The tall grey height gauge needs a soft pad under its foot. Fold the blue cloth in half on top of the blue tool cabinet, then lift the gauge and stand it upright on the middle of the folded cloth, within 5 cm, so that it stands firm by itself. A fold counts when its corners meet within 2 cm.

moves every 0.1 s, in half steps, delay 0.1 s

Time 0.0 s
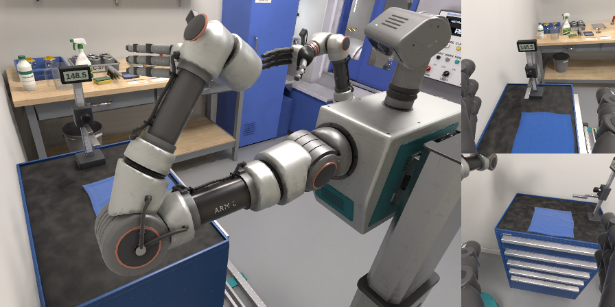C531 R549571519428528437432487572126t500425645i523574647m500574647r477574647e635628542 L466548427433521572575518564126t500576645i523426647m500426647r477426647e466594341

hold
B500500502
B501500509
B501500518
B502500527
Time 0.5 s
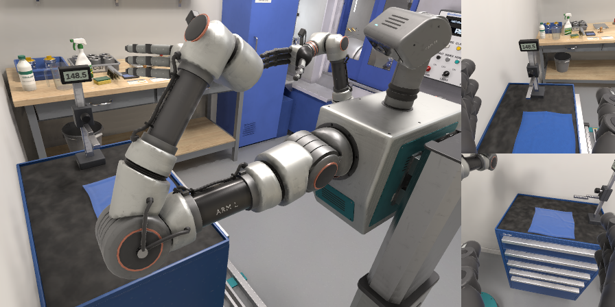C531 R547571518429528435430487571126t500425645i523574647m500574647r477574647e633628543 L465548425432521570574519565126t500576645i523426647m500426647r477426647e467594339

B502500536
B503500544
B503500551
B503499557
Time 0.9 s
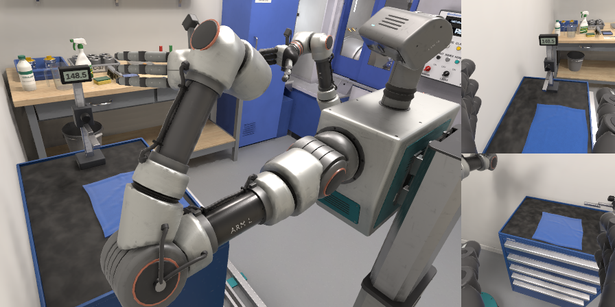C531 R534571511437528427423487562126t500425645i523574647m500574647r477574647e619628545 L464548409425521562565518573126t500576645i523426647m500426647r477426647e475594326

B504499563
B504500569
B504499574
B504498577
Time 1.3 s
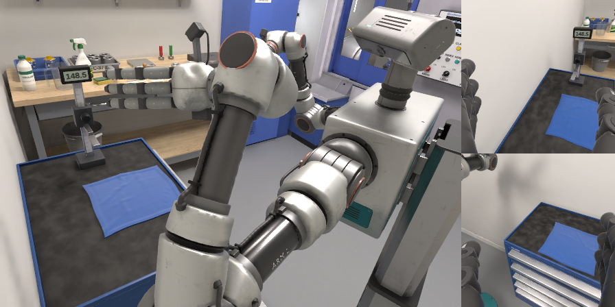C531 R515572496453528416412487545126t500425645i523574647m500574647r477574647e592628546 L466548382414521546550518585126t500576645i523426647m500426647r477426647e492594303

B504498579
B504498581
B504498581
B504498580
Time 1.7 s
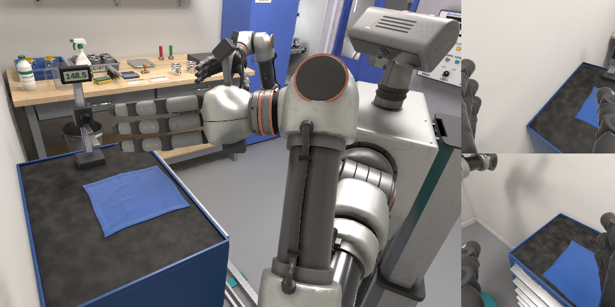C531 R497571472475528408403487523126t500425645i523574647m500574647r477574647e560628540 L477548350405521524528518594126t500576645i523426647m500426647r477426647e521594280

B503498579
B503498577
B502498573
B502498568
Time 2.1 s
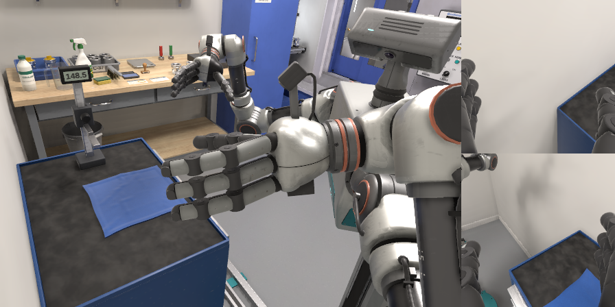C531 R486571446497528404401487499126t500425645i523574647m500574647r477574647e530628526 L495548322402521501505518598126t500576645i523426647m500426647r477426647e555594265

B502498563
B501498557
B501499550
B501499542
